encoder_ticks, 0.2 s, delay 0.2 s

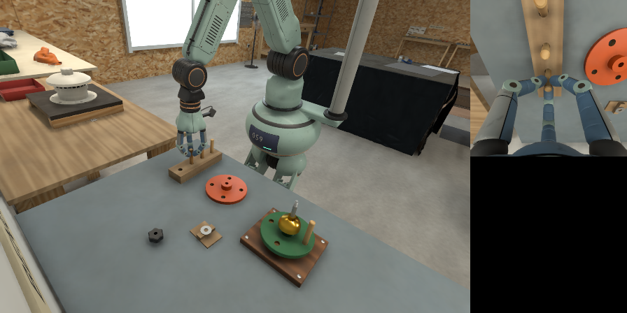R joints 8 27 119 3 27 -69, 402 -60 878, -1 0 -100, 52 85 0, 6, tips 0 -12 145, 9 5 145, -10 6 145. Torso joints 284. Base. Camera 846 460 1312, -67 -51 -55, -65 76 9
2141,2351,3405,2078,2358,1264,6,0,-12,145,9,5,145,-10,6,145,284,0,0,2048

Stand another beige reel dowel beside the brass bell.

2141,2329,3405,2076,2380,1265,19,0,11,132,-18,-10,124,18,-10,123,284,0,0,2048
